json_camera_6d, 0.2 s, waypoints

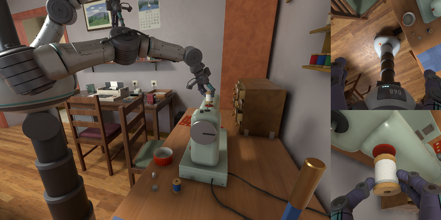R 174 -63 617, 49 71 50, -48 -26 84, 23, tips 0 -17 96, 8 17 97, -8 17 97. L -189 -328 635, 5 95 32, 58 23 -78, 83, tips 0 50 96, 8 -49 97, -8 -49 97. Camera 1213, -5 -95 -32
{"right": {"position": [0.174, -0.063, 0.617], "rotation": [-0.723, 0.656, -0.216, -0.483, -0.257, 0.837], "gripper": 0.023, "thumb": [0.000, -0.017, 0.096], "index": [0.008, 0.017, 0.097], "middle": [-0.008, 0.017, 0.097]}, "left": {"position": [-0.189, -0.328, 0.635], "rotation": [0.814, -0.223, 0.537, 0.579, 0.231, -0.782], "gripper": 0.083, "thumb": [0.000, 0.050, 0.096], "index": [0.008, -0.049, 0.097], "middle": [-0.008, -0.049, 0.097]}}

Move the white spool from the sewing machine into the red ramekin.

{"right": {"position": [0.171, -0.109, 0.602], "rotation": [-0.725, 0.652, -0.222, -0.483, -0.251, 0.839], "gripper": 0.008, "thumb": [0.000, -0.002, 0.091], "index": [0.008, 0.006, 0.093], "middle": [-0.008, 0.004, 0.093]}, "left": {"position": [-0.190, -0.328, 0.635], "rotation": [0.814, -0.223, 0.536, 0.579, 0.231, -0.782], "gripper": 0.083, "thumb": [0.000, 0.050, 0.096], "index": [0.008, -0.049, 0.097], "middle": [-0.008, -0.049, 0.097]}}
